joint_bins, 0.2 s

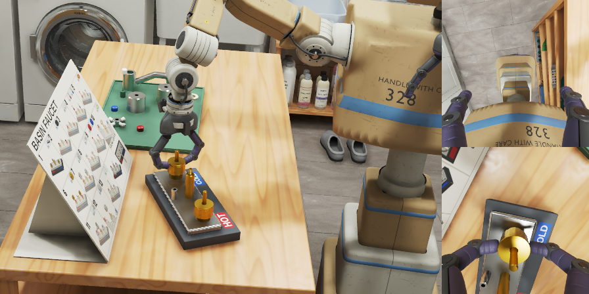R joints -13 121 -10 102 -58 24 -20, 282 -572 926, 0 0 -100, -64 77 0, 36, tips 0 -28 130, 0 24 130. L joints 165 -12 -120 81 -41 77 -70, 284 -8 1186, 0 0 -100, 0 -100 0, 126, tips 0 75 146, 0 -74 147. Torso joints 467. Base. Camera 1752 -336 1810, -87 -8 -48, -13 99 8

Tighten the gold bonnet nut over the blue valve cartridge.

127 120 139 125 114 124 203 43 128 128 128 128 128 128 128 128 128 128 128 128 128 255 128 128 128 128 128 128 128 128 128 128
